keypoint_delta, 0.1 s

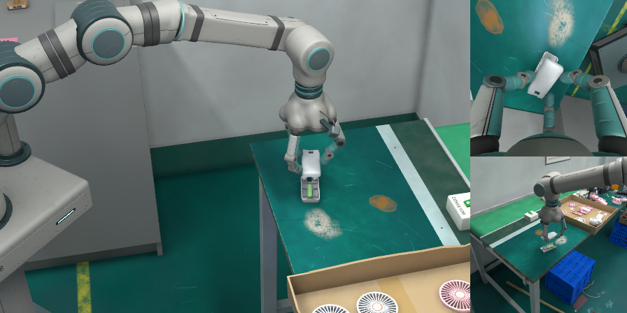R 128 1102 1400, -1 100 0, -100 -1 4, 51, tips 0 -40 179, 31 18 177, -26 16 178. Camera 1201, -2 61 79, 100 3 0

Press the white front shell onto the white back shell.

R501512501484501500514501499t500506498i501498500m502494498
